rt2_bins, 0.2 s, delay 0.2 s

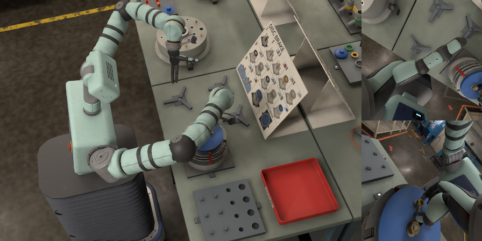R 456 -150 1020, 1 -1 -100, -97 -23 0, 6, tips 15 26 90, 15 52 91, 5 37 55. L 419 112 1112, -21 -89 -41, 9 -44 89, 71, tips 101 -4 42, 19 -89 104, 4 -85 108. Base. Camera 246 -1158 2545, 8 59 -80, 97 -23 -7

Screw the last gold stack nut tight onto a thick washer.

0 129 128 128 128 127 43 255 128 128 128 128 128 128 128 128 128 128 128 128 128 128 128 29 128 128 128 128 128 128 128 128 128 128 128 128
